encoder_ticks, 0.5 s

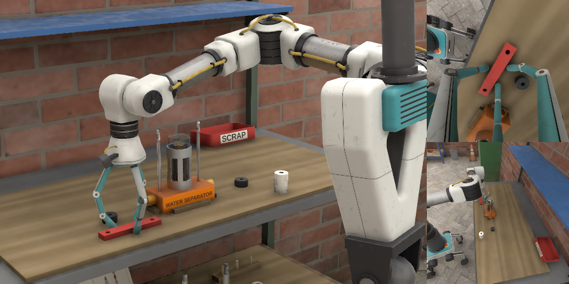R joints 104 11 -106 96 97 -75 96, 568 85 24, -1 0 -100, 97 -23 -1, 50, tips 0 -31 200, 27 16 199, -28 16 199. Torso joints 286. Base. Camera -491 1066 637, 61 -74 -29, -77 -64 -1
3229,2173,846,3142,3157,1191,3141,50,0,-31,200,27,16,199,-28,16,199,286,0,0,2048

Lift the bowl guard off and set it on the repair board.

3264,2186,880,3149,3193,1152,3132,67,0,-41,200,36,21,199,-36,21,199,286,0,0,2048
